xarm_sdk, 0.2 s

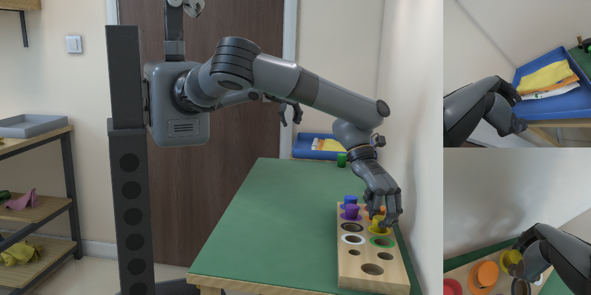R 421 -563 817, 0 0 -100, 8 -100 0, 26, tips 16 25 123, 25 69 124, 6 66 124, -14 43 56. L 571 244 876, 17 -1 -99, -99 4 -17, 37, tips 17 -20 124, 26 -73 125, 6 -73 125, -15 -73 121. Base. Camera -157 -1297 1220, 26 93 -26, 96 -27 -1
right.set_servo_cartesian([420.6, -563.5, 817.2, 179.8, 0.0, 4.4])
right.set_gripper_position(228)
right.move_thumb(15.9, 25.0, 123.4)
right.move_index(25.5, 68.5, 124.4)
right.move_middle(5.6, 66.0, 124.2)
right.move_ring(-13.5, 42.6, 56.2)
left.set_servo_cartesian([570.6, 244.0, 875.9, -170.5, 0.1, -92.4])
left.set_gripper_position(324)
left.move_thumb(16.8, -20.2, 123.7)
left.move_index(25.9, -73.2, 124.8)
left.move_middle(5.6, -73.5, 124.7)
left.move_ring(-14.9, -73.4, 121.0)
base.move(0.0, 0.0, 0.0)

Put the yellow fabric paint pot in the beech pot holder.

right.set_servo_cartesian([420.6, -563.4, 817.5, 179.8, 0.0, 4.4])
right.set_gripper_position(220)
right.move_thumb(16.4, 24.5, 123.4)
right.move_index(25.5, 68.6, 124.4)
right.move_ring(-13.4, 42.5, 56.4)
left.set_servo_cartesian([570.5, 244.1, 876.1, -170.5, 0.1, -92.4])
left.set_gripper_position(326)
left.move_thumb(16.9, -20.0, 123.8)
left.move_index(26.3, -73.2, 124.8)
left.move_middle(5.6, -73.6, 124.7)
left.move_ring(-15.3, -73.4, 121.0)
